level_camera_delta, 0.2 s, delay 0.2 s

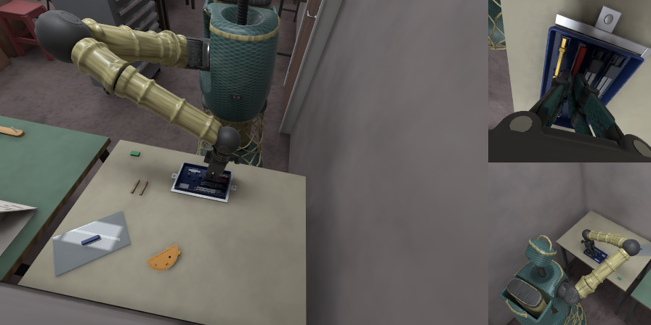R -51 739 478, -22 97 5, -16 1 -99, 8. Base. Camera 776, 8 80 60, 99 -10 0

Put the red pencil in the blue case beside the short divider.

R500508501500500500497 B500500500
